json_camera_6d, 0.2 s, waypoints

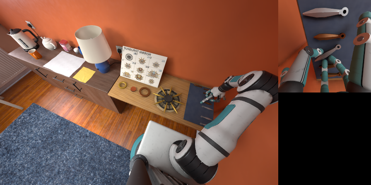R 657 51 904, 0 50 86, -15 -85 50, 24, tips 0 -20 147, 113 -37 129, 12 16 147, -12 17 147, -112 -36 129. Base. Camera 830, 0 -50 -87
{"arm": {"position": [0.657, 0.051, 0.904], "rotation": [-0.988, 0.130, -0.081, -0.153, -0.854, 0.497], "gripper": 0.024, "thumb": [0.000, -0.020, 0.147], "index": [0.113, -0.037, 0.129], "middle": [0.012, 0.016, 0.147], "ring": [-0.012, 0.017, 0.147], "little": [-0.112, -0.036, 0.129]}, "base": [0.000, 0.000, 0.000]}

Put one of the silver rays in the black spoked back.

{"arm": {"position": [0.657, 0.051, 0.904], "rotation": [-0.988, 0.135, -0.072, -0.153, -0.854, 0.497], "gripper": 0.025, "thumb": [0.000, -0.021, 0.147], "index": [0.112, -0.036, 0.129], "middle": [0.012, 0.016, 0.147], "ring": [-0.012, 0.017, 0.147], "little": [-0.112, -0.036, 0.129]}, "base": [0.001, 0.000, 0.001]}
